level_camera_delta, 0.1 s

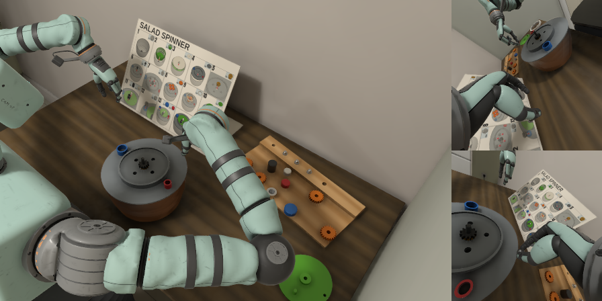R -86 706 652, -25 97 -2, -9 0 100, 0, tips 13 30 104, 14 48 106, 5 37 58. L -315 706 854, 0 100 0, -88 0 48, 24, tips 13 -14 104, 13 -64 105, 6 -36 62. Base. Camera 878, 2 74 68, 100 -3 0

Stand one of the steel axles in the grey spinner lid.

R458484475499485501501t501504499i501495498m500500500 L500500500500500500501t500501500i500499500m500500500 B500500500
